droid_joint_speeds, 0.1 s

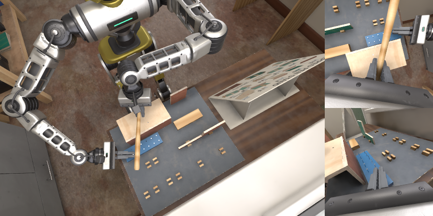R joints 51 62 -79 83 -25 39 -100, 498 -222 45, 37 83 -42, 91 -40 0, 2. L joints 94 3 -89 99 -103 84 70, 394 -102 178, 28 -14 -95, -46 -89 0, 12. Torso joints 381. Base. Camera 638 -88 806, -33 11 -94, 47 88 -6

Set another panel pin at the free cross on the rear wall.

[0.04, 0.10, 0.00, 0.13, -0.03, -0.01, 0.08, 0.96, 0.00, 0.00, 0.00, -0.01, 0.00, 0.00, 0.00, 1.00, 0.000, 0.000, 0.000, 0.00]
